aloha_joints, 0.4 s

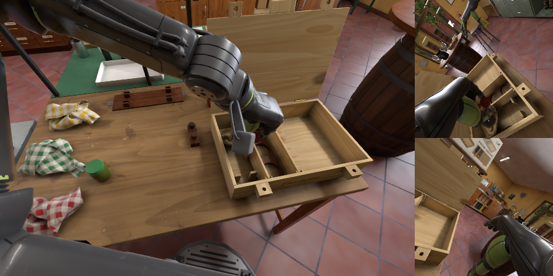R joints -29 63 58 124 77 -62 5, 403 -443 227, 41 4 -91, 90 11 41, 96, tips 15 -12 123, 21 106 124, 4 106 125, -13 107 122, -28 104 102. L joints 125 22 -111 122 83 -40 38, 368 -47 198, 17 6 -98, -37 93 0, 8, tips 16 -31 124, 15 -64 125, 7 -45 63, -10 -43 56, -22 -41 51. Torso joints 364. Base. Head 10 52. Camera 94 10 525, 61 11 -79, 17 -98 0
[2.190, 0.386, -1.936, 2.137, 1.449, -0.702, 0.659, 0.08, 0.016, -0.031, 0.124, 0.015, -0.064, 0.125, 0.007, -0.045, 0.063, -0.010, -0.043, 0.056, -0.022, -0.041, 0.051, -0.508, 1.099, 1.006, 2.166, 1.336, -1.088, 0.092, 1.00, 0.015, -0.012, 0.123, 0.021, 0.106, 0.124, 0.004, 0.106, 0.125, -0.013, 0.107, 0.122, -0.028, 0.104, 0.102, 0.364, 0.000, 0.000, 0.000, 0.176, 0.908]

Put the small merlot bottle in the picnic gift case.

[2.178, 0.370, -1.940, 2.157, 1.398, -0.704, 0.719, 0.00, 0.018, -0.063, 0.110, 0.022, -0.031, 0.109, 0.007, -0.044, 0.063, -0.010, -0.044, 0.056, -0.021, -0.041, 0.051, -0.508, 1.101, 1.004, 2.165, 1.335, -1.087, 0.093, 1.00, 0.015, -0.012, 0.123, 0.021, 0.106, 0.124, 0.004, 0.106, 0.125, -0.013, 0.107, 0.122, -0.028, 0.104, 0.102, 0.363, 0.000, 0.000, 0.000, 0.176, 0.908]
